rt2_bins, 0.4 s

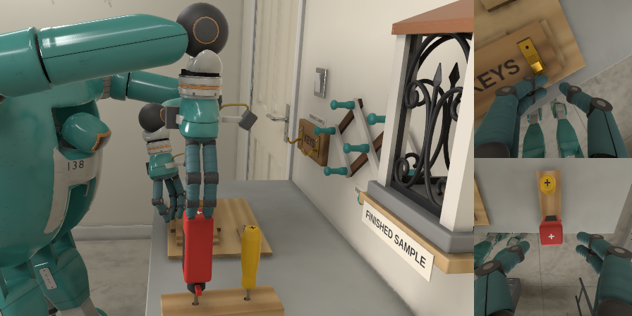R 553 -326 253, -1 -2 -100, 47 -88 1, 74, tips 0 -46 146, 12 45 146, -12 45 147. L 372 3 72, 26 -16 -95, -12 -98 13, 18, tips 0 18 145, 12 -16 146, -12 -17 147. Base. Camera 758 -889 471, -24 94 -25, 96 26 4

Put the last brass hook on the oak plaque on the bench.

0 128 128 128 128 128 128 105 128 128 128 128 128 128 128 128 128 134 130 127 128 128 128 218 128 128 128 128 128 128 128 128 128 128 128 128
